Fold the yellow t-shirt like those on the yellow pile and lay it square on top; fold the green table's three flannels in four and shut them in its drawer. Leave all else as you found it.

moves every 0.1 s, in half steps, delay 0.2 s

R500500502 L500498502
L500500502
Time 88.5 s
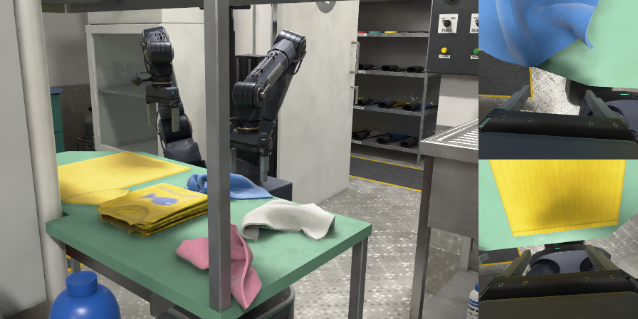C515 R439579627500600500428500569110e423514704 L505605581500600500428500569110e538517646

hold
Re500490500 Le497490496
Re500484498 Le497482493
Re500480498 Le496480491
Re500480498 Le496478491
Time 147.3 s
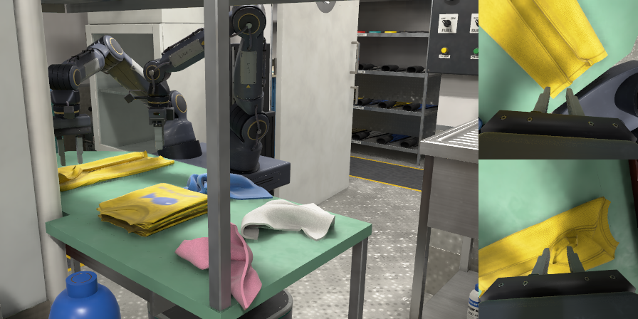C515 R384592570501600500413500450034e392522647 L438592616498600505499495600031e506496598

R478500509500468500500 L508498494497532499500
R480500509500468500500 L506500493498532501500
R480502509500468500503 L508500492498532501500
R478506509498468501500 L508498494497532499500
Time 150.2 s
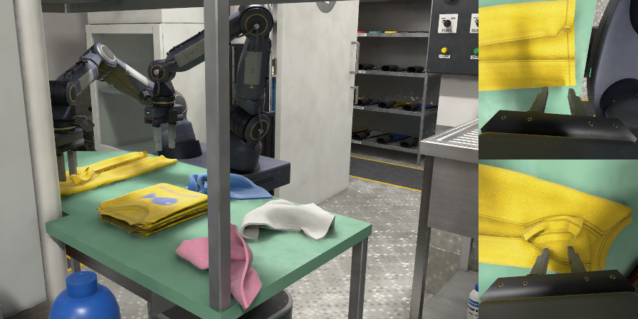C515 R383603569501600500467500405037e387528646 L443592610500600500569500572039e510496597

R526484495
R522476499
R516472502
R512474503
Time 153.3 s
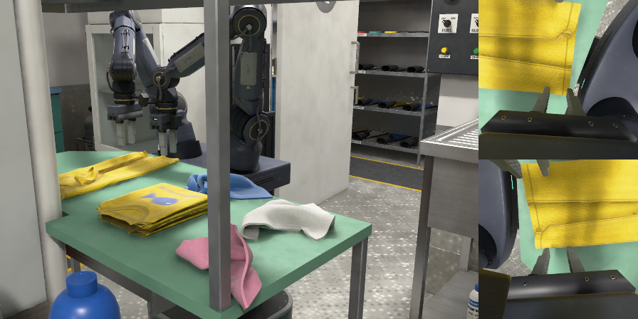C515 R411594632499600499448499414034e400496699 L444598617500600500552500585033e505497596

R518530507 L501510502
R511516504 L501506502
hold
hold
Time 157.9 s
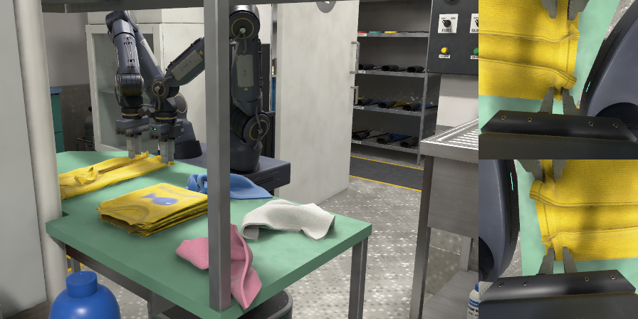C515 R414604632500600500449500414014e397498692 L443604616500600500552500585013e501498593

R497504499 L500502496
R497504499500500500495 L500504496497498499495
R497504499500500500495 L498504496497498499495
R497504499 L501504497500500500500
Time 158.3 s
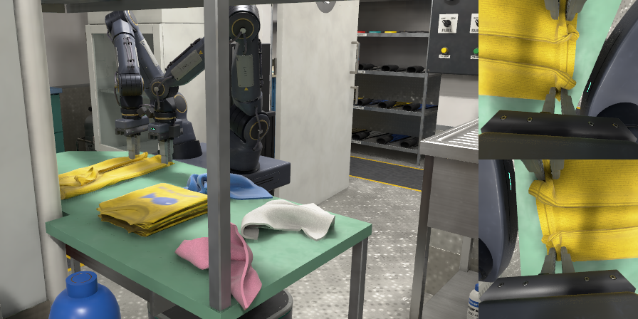C515 R414604631500600500449500414007e397498691 L443604615499600500552500585005e501498593

L502504499
hold
hold
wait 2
R500494500 L502492499
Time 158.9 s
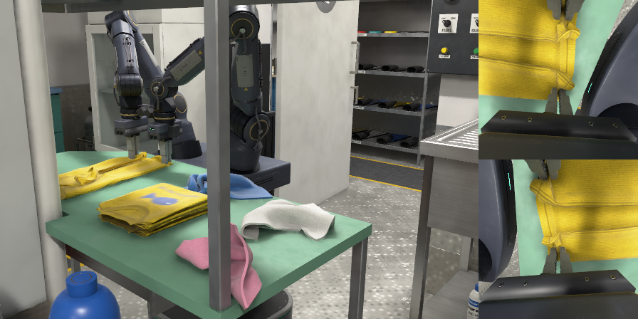C515 R413604631500600500449500414007e396498691 L442604614499600500552500585004e501498593

R500480500 L502480499
R501466502 L502466499
R501454502 L503454501
R501448502 L501448502
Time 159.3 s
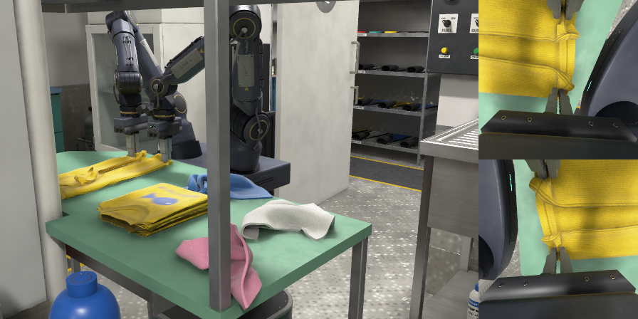C515 R413600631500600500449500414006e398497693 L442600614500600500552500585004e504497595

R500444500 L500444500
R500442500 L500444500
R500444500 L500444500
R500442500 L500442500
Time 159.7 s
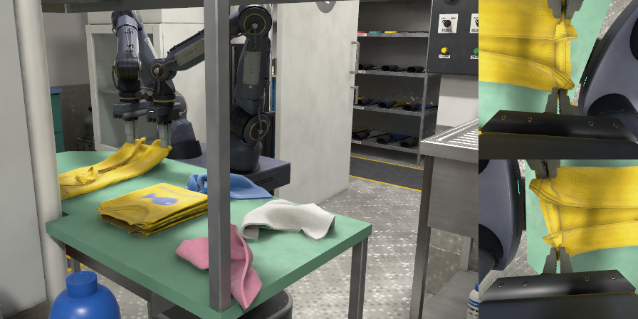C515 R413590630500600500449500414006e400496699 L442590614499600500552501585004e510496598

R502444499 L501444502
R502448499 L501448502
R500452500 L500452500
R501460502 L500462500
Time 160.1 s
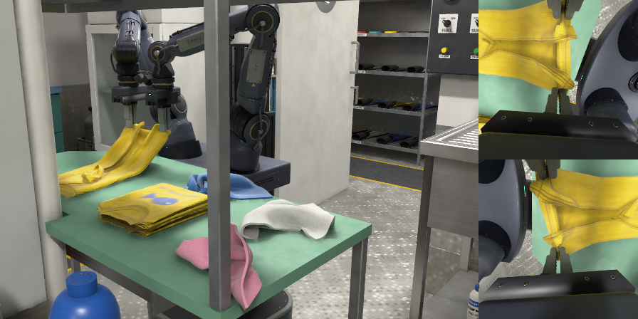C515 R413577630500600500449500414006e403495704 L442577614499600500552500585004e515495602

R501472502 L501472502
R501486502 L503486501
hold
hold
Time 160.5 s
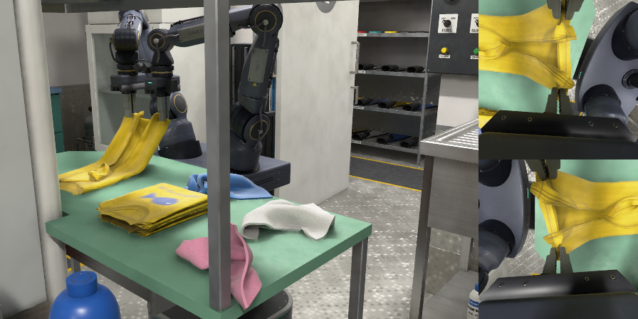C515 R413570630500600500449500414006e404495706 L442570614500600500552500585004e518494604

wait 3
R506500508 L506500508
R512502517 L510500518
R516502526 L516502528
R519504533 L519504533
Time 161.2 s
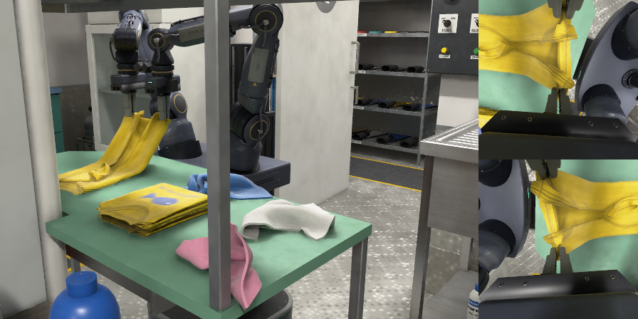C515 R414570631500600500449500414006e405494708 L443570615500600500552500585004e519494604

R522504536 L521504534
R521502534 L521502534
R521502534 L522504536
R521504534 L519504533
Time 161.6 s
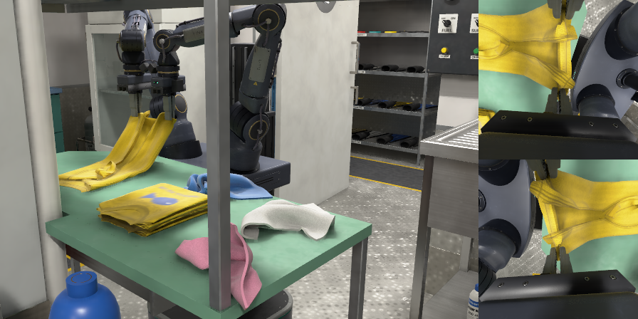C515 R417571637499600500449500414006e408494713 L446571620500600500552501585004e521494606

R516504528 L516502528
R512502519 L513502520
R507500510 L507500510
hold
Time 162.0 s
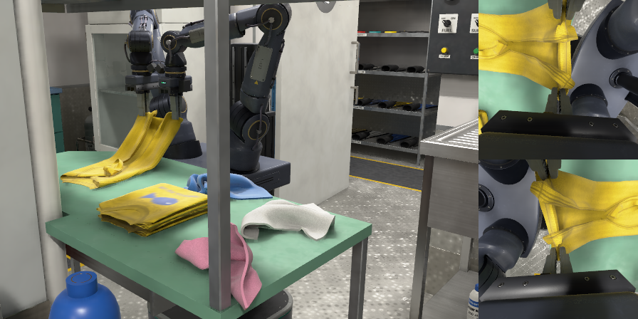C515 R421572644499600500449499414006e412494719 L450571627499600500552501585004e524494608

hold
hold
hold
hold
hold
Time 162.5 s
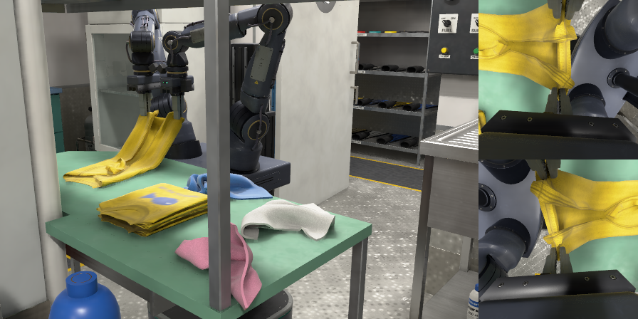C515 R422572645500600500449500414006e412494720 L451572629500600500552500585004e524494609

R498502496 L498504496502500499500
R496506491502502499500 L495506489504500498500
R491510484505502496500 L491510484505500496500
R487512480505502496500 L487512480505500496500
R483514477506500498500 L484514474507502495500
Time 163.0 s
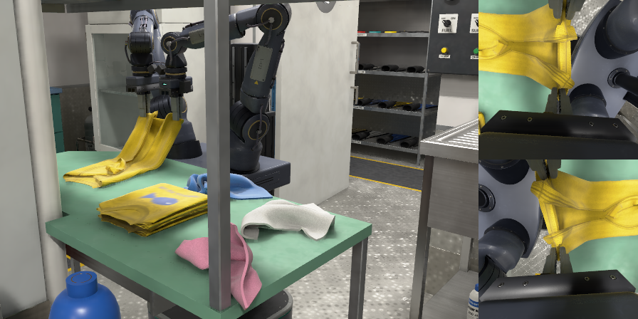C515 R421573643501600502448502415006e410494717 L450573627501600502552497585004e522494607

R484516474507500497500 L484516472507502497500
R482520469508502494500 L481520467509500496500
R479520466508502494500 L478520464510500493500
R477518462508502494500 L476518458510502493500
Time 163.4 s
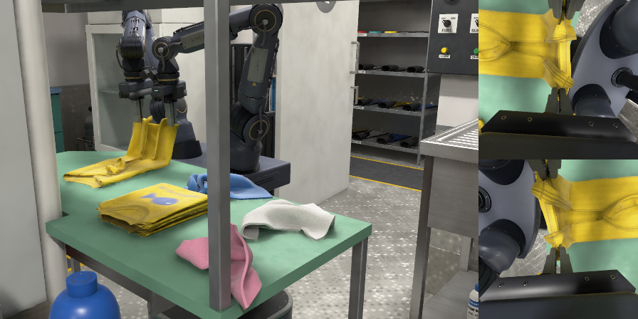C515 R417577637504600507448508415006e404495706 L446577620505600508553491585004e516495603

R476516458508502494500 L475516456512502493500
R473514457510502493500 L472514455512500493500
R472512455510502493500 L471512454512502493500
R473510457510502493500 L471510454512502493500
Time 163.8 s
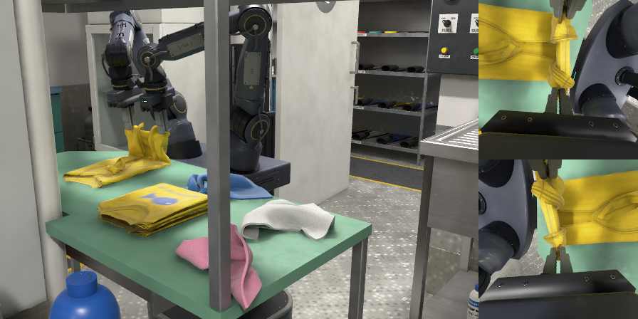C515 R411581628510598514447517417006e397498693 L440581610511598517552480583004e507497594

R476510458511502495500 L474510455512502493500
R475510456509500496500 L474510455512502493500
R474510455508500494500 L472510455512500493500
R473510457508502494500 L472510455510500493500
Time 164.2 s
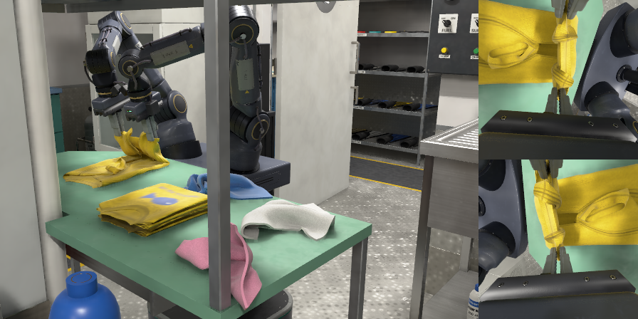C515 R406583619514597521447525419006e393502683 L434583601516595525552470580004e500501588

R474510459508502494500 L472510455508502494500e459536461
R475508456508502494500 L472510455510502493500
R474510455508502494500 L472510455510502493500
R473514457507502497500 L474514455508502494500
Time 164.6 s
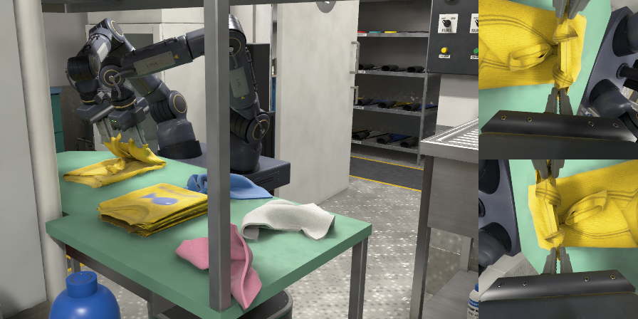C515 R399585608520594529448535422006e388511667 L427585590523591534551459576004e488510577

R474518459507502497500 L472516455510502493500
R476520458507500495500 L473520457510502493500
R476522460507500495500 L474522459508502494500
R478522464507502495500 L477522462507500495500
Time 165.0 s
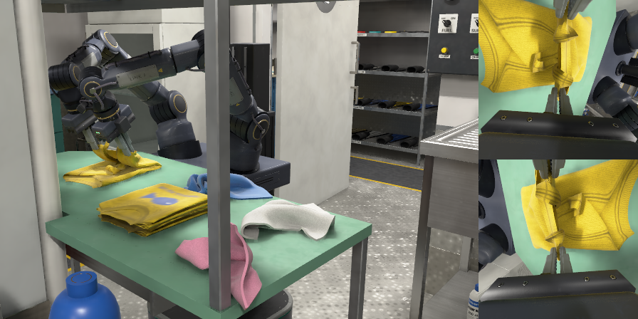C515 R392589598523591534449541425006e386520655 L420589579528587541550451572004e479519572

R479522467505502496500 L479524466507500495500
R484524472504502498500 L481524471505502496500
R485524476504502498500 L485524476503502497500
R488524481 L488522481504502498500
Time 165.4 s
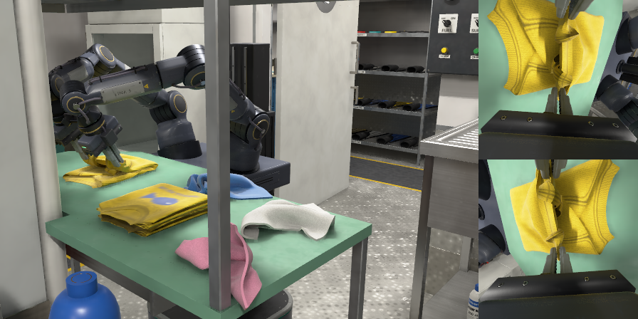C515 R388594590527589538449546427006e386530645 L415595571531584545548445568004e470529568

R490522487502500499500 L489522485
R493516490502500499500 L493516488502500499500
R497512493 L496512491
R498506496 L498508496499500498500
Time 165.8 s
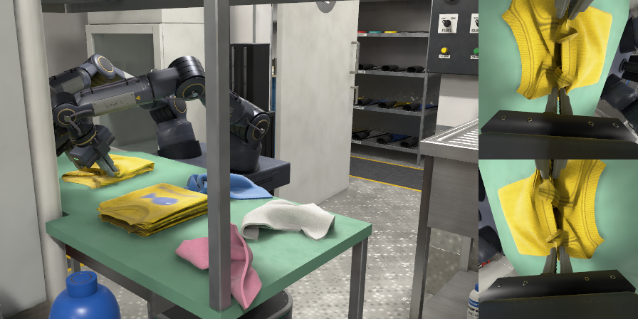C515 R385599587528588539449548429006e386536641 L413599568533582547548443567004e466534567

R500500500500500500500
R501500502
L501498502
R502500504500500500514 L501498502500500500516
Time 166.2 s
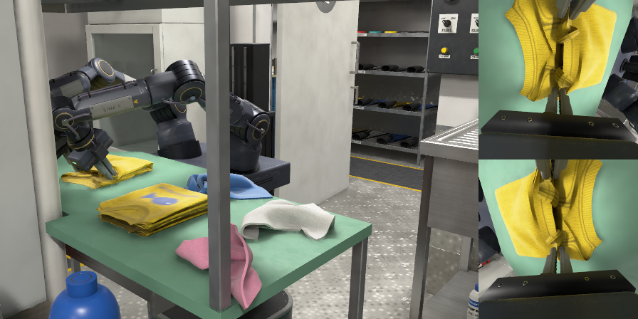C515 R385600586528587539449548429006e387539639 L412600567534582547547443567004e464536567

R502496506 L502496504
R503494507500500500536 L505492507500500500538
R507492510 L507488510
R510488513 L508486514
R508486514 L511486515
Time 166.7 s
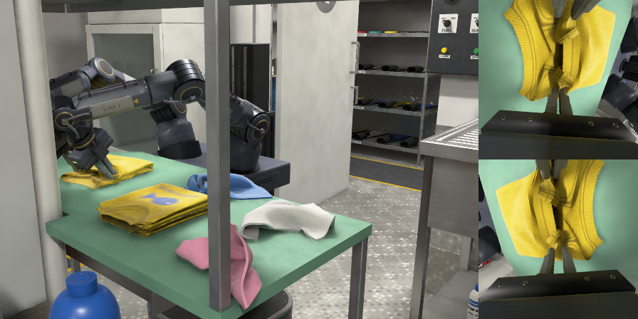C515 R385600587528587540449549429022e386538639 L413600567534582547547442567004e465536567

R508488514 L510488513
L505492507
L502496504
hold
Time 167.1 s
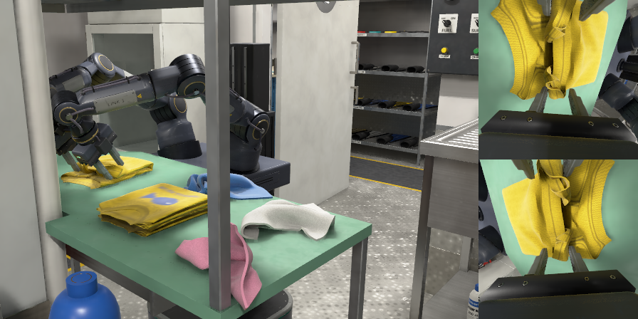C515 R387597589528587540449549429042e386535642 L414597570533582547547443567042e467532568

hold
R502498504
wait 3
R501500502496500502500 L501498502497500503500
R501500502495500504503 L501500502493500505503
